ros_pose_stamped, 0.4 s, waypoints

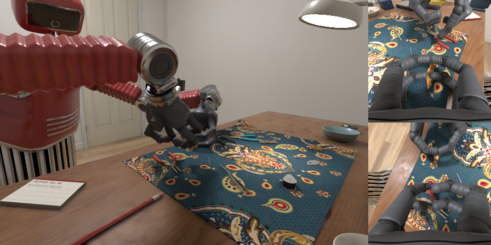R 577 -272 44, 18 53 -83, 92 -38 -5, 0, tips 0 0 147, 18 11 108, -18 11 108, -18 -11 108. L 626 -206 20, -27 -85 -46, -95 31 0, 0, tips 19 5 131, 18 -5 132, -18 -11 130, -18 8 128. Camera 594 -757 222, 0 97 -25, 100 1 2
right_pose: {position: {x: 0.5765, y: -0.2719, z: 0.0443}, orientation: {x: -0.798, y: -0.528, z: -0.229, w: 0.180}}
right_gripper: {position: 0.0000}
right_thumb: {thumb_x: 0.0001, thumb_y: 0.0001, thumb_z: 0.1468}
right_index: {index_x: 0.0184, index_y: 0.0113, index_z: 0.1083}
right_middle: {middle_x: -0.0184, middle_y: 0.0109, middle_z: 0.1082}
right_ring: {ring_x: -0.0184, ring_y: -0.0113, ring_z: 0.1084}
left_pose: {position: {x: 0.6263, y: -0.2060, z: 0.0204}, orientation: {x: 0.502, y: -0.690, z: 0.308, w: 0.421}}
left_gripper: {position: 0.0000}
left_thumb: {thumb_x: 0.0189, thumb_y: 0.0055, thumb_z: 0.1314}
left_index: {index_x: 0.0184, index_y: -0.0051, index_z: 0.1318}
left_middle: {middle_x: -0.0184, middle_y: -0.0111, middle_z: 0.1302}
left_ring: {ring_x: -0.0184, ring_y: 0.0082, ring_z: 0.1284}

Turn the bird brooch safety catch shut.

right_pose: {position: {x: 0.5935, y: -0.2505, z: 0.0376}, orientation: {x: -0.751, y: -0.548, z: -0.271, w: 0.250}}
right_thumb: {thumb_x: 0.0005, thumb_y: 0.0004, thumb_z: 0.1464}
right_index: {index_x: 0.0184, index_y: 0.0120, index_z: 0.1089}
right_middle: {middle_x: -0.0184, middle_y: 0.0112, middle_z: 0.1089}
right_ring: {ring_x: -0.0184, ring_y: -0.0114, ring_z: 0.1083}
left_pose: {position: {x: 0.6262, y: -0.2061, z: 0.0194}, orientation: {x: 0.502, y: -0.689, z: 0.308, w: 0.422}}
left_gripper: {position: 0.0001}
left_thumb: {thumb_x: 0.0189, thumb_y: -0.0029, thumb_z: 0.1261}
left_index: {index_x: 0.0184, index_y: 0.0084, index_z: 0.1234}
left_middle: {middle_x: -0.0184, middle_y: -0.0013, middle_z: 0.1253}
left_ring: {ring_x: -0.0184, ring_y: 0.0006, ring_z: 0.1247}
